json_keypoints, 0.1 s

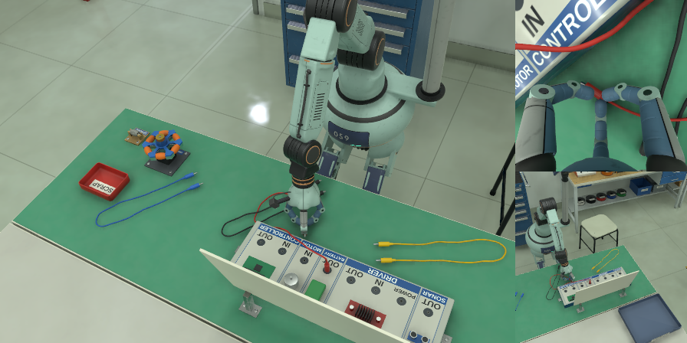R 468 44 7, 24 11 -96, -88 -40 -27, 12, tips 0 -20 130, 9 5 133, -10 5 132. Base. Camera 1199 421 1191, -54 -38 -75, -48 87 -9
{"arm": {"points": [438.9, 30.6, 122.5, 481.6, 50.3, 11.0, 454.0, 37.5, 2.6], "thumb": [0.0, -19.6, 130.4], "index": [9.0, 5.0, 132.6], "middle": [-10.1, 5.4, 132.5]}, "base": [0.0, 0.0, 0.000]}

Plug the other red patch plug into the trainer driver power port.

{"arm": {"points": [439.3, 30.7, 133.6, 476.5, 48.0, 20.4, 459.0, 39.9, 15.1], "thumb": [0.0, -15.6, 129.4], "index": [2.0, 1.0, 127.6], "middle": [-2.1, 1.4, 127.5]}, "base": [0.1, 0.0, 0.000]}
